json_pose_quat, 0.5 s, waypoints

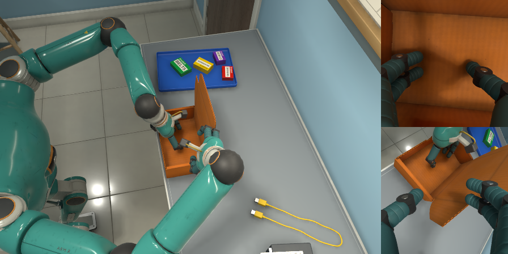R 597 -127 211, -6 67 -74, 54 65 54, 56, tips 0 -37 145, 12 36 146, -12 36 146. L 566 34 22, 38 6 -92, 2 -100 -6, 56, tips 0 37 145, 12 -36 147, -12 -36 147. Base. Camera 466 -568 991, 13 54 -83, 98 -21 1
{"right": {"position": [0.597, -0.127, 0.211], "rotation": [0.130, -0.253, -0.898, -0.335], "gripper": 0.056, "thumb": [0.000, -0.037, 0.145], "index": [0.012, 0.036, 0.146], "middle": [-0.012, 0.036, 0.146]}, "left": {"position": [0.566, 0.034, 0.022], "rotation": [0.032, -0.981, -0.006, -0.194], "gripper": 0.056, "thumb": [0.000, 0.037, 0.145], "index": [0.012, -0.036, 0.147], "middle": [-0.012, -0.036, 0.147]}, "base": [0.000, 0.000, 0.000]}

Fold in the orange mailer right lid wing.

{"right": {"position": [0.653, -0.129, 0.211], "rotation": [0.166, -0.297, -0.855, -0.392]}, "left": {"position": [0.566, 0.034, 0.014], "rotation": [0.031, -0.981, -0.004, -0.191], "gripper": 0.055, "thumb": [0.000, 0.038, 0.145], "middle": [-0.012, -0.031, 0.147]}, "base": [0.000, 0.001, 0.000]}
